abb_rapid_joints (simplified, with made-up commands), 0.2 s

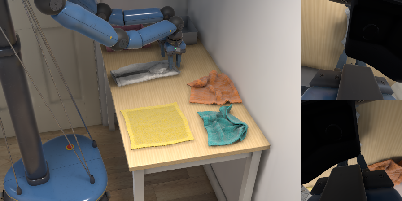R joints -16 42 52 0 -94 -72, 646 -53 57, 0 0 -100, 100 -3 0, 30. L joints -15 42 52 0 -93 -77, 651 67 57, 0 0 -100, -100 3 0, 30. Torso joints 659. Base. Camera -22 -1614 1093, 26 76 -60, 94 -33 0
T_ROB_R: MoveAbsJ [-16.1,41.8,51.8,-0.1,-93.6,-72.0], v10, fine, tool0;
T_ROB_R: g_MoveTo 30.4;
T_ROB_L: MoveAbsJ [-14.7,41.9,51.8,-0.2,-93.4,-77.1], v10, fine, tool0;
T_ROB_L: g_MoveTo 29.8;
Set_torso [658.9];
Set_base [0.0,0.0,0.0];

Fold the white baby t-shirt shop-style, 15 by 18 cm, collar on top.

T_ROB_R: MoveAbsJ [-16.1,41.8,51.5,-0.1,-93.3,-72.0], v10, fine, tool0;
T_ROB_L: MoveAbsJ [-14.8,42.0,51.2,-0.2,-93.0,-77.0], v20, fine, tool0;
Set_base [-0.2,-0.1,0.0];
